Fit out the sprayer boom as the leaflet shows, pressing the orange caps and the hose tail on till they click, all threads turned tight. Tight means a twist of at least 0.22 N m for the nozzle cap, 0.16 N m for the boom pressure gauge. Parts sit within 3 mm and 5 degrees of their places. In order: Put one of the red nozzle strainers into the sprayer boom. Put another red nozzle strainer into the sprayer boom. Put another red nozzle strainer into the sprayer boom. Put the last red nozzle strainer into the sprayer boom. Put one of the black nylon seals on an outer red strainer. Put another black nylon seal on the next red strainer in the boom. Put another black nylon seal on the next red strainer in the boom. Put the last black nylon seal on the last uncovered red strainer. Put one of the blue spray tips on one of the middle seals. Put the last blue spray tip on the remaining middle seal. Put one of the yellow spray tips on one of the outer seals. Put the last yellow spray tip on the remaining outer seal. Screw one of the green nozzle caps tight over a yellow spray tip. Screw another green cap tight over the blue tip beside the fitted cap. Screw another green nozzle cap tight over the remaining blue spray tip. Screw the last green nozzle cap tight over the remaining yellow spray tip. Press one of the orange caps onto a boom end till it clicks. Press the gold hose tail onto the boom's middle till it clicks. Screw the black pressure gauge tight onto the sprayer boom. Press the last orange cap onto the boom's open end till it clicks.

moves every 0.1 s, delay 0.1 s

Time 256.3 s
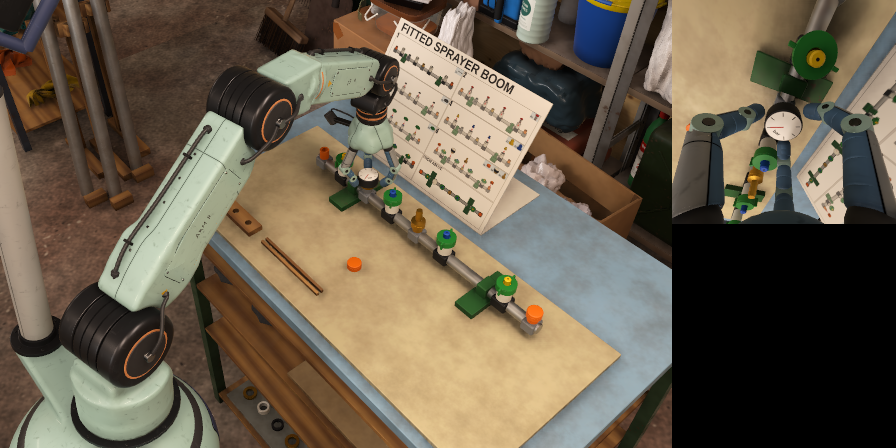C545 R518752536501600500579499561052t500467646i529517647m471517646e469661469

R499500500500448500500
R500500500500448500500
R500500500500448500500
R499500500500448500500
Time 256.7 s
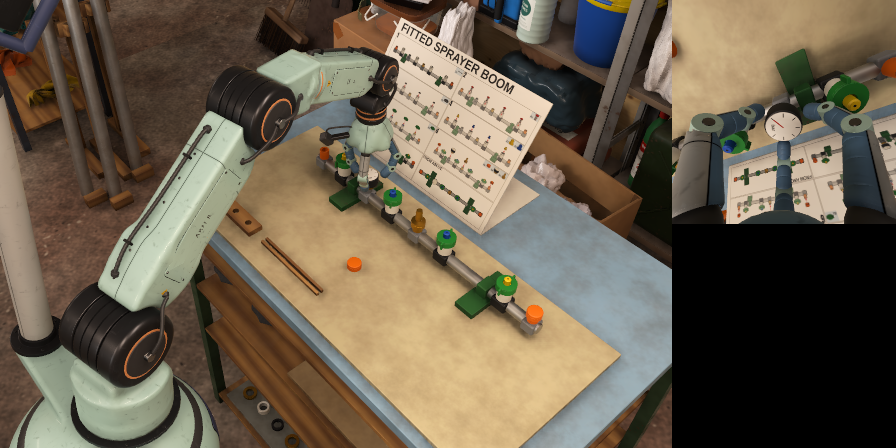C545 R517752536501600501513499599052t500467646i529517647m471517646e469661469

R499500500500448500500
R500500500500447500500
R500500500500447500500
R499500500500448500500
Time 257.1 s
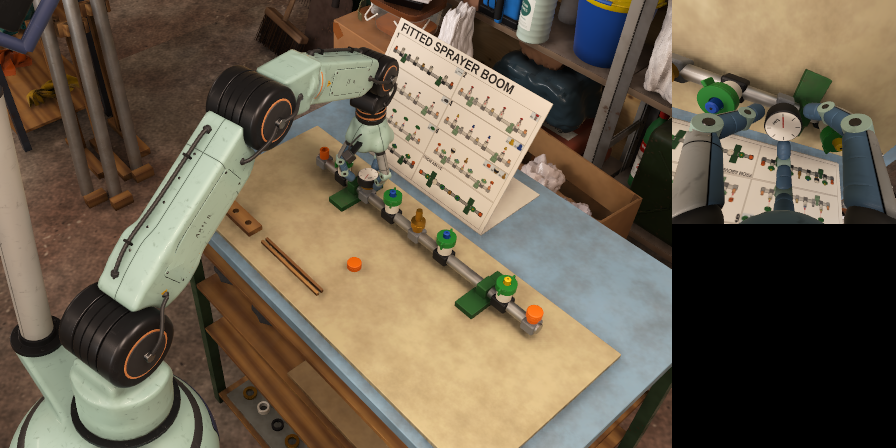C545 R517752536501600501439500579052t500467646i529517647m471517646e469661469

R499500500500448500500
R500500500500449500500
R500500500500457499500
R500500499500467499500t500504500i496498500m504498500
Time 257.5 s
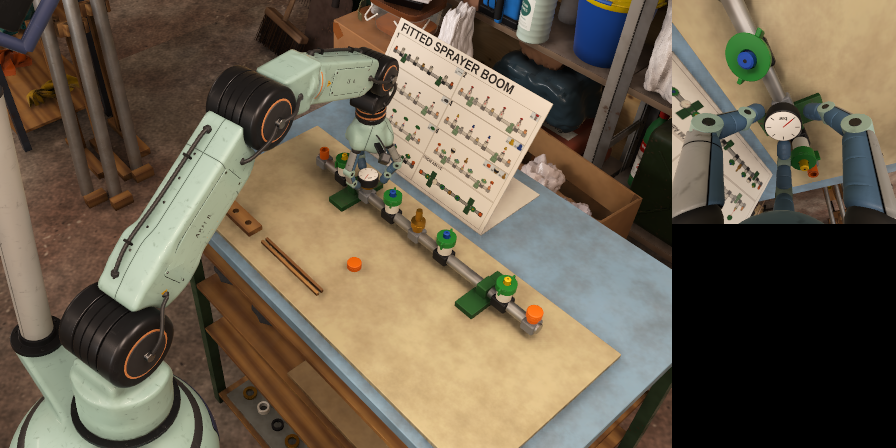C545 R517752536500600501401500513052t500467646i529517647m471517646e469661469

R500500499500481500500
R500500500i496498500m504498500
Rt500504500i496498500m504498500
Ri496498500m504498500
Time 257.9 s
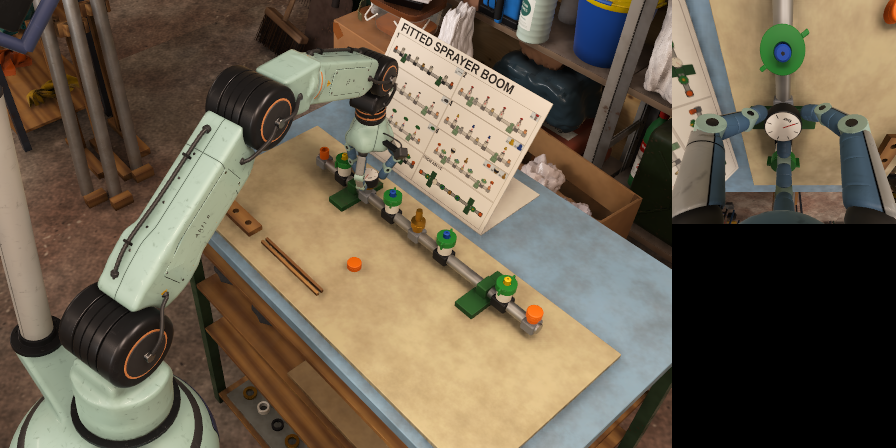C545 R517752536501600501402501481044t500470646i526515647m474515646e469661469

Rt500499500i496497500m504498500
Rt500501500i499499500m501500500
Rt500506498i493496497m506496497
Rt500512496i487493494m512493494
Rt500514495i483490492m516491493
R500500500500502500500
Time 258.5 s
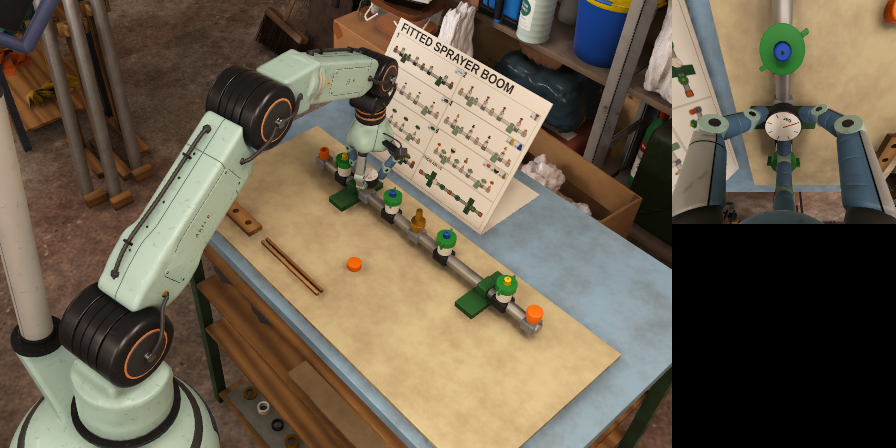C545 R517752536501600500402501482038t500472646i523513646m477513646e469661469

R500500500500512500500
R500500500500524500500m514491494
R500500500500537500500
R500500501500547500500
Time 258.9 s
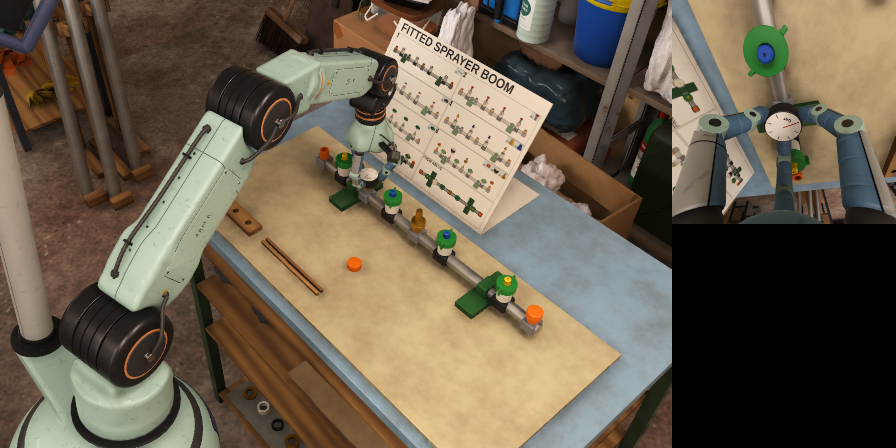C545 R517752536501600501400501507037t500472646i523513646m478513646e469661469

R500500501500552500500
R501500500500554500500
R501500500500554500500
R501500500500554500500
